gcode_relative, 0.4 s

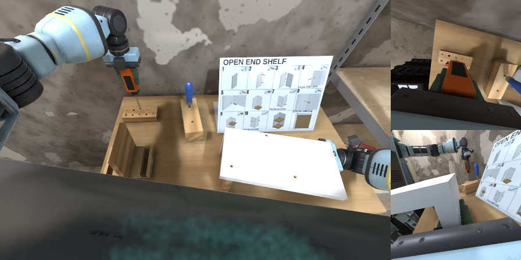R 442 -281 104, 4 100 3, 100 -4 0, 18. L 607 338 197, -1 0 -100, 19 -98 -1, 42. Base. Head 9 53. Camera 94 11 627, 59 9 -80, 15 -99 0

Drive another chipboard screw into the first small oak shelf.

T1 G91 G1 X0.0 Y0.0 Z0.0 A0.0 B0.0 C0.0 S0.3
T2 G91 G1 X-0.1 Y0.5 Z6.0 A0.0 B0.0 C0.0 S31.8
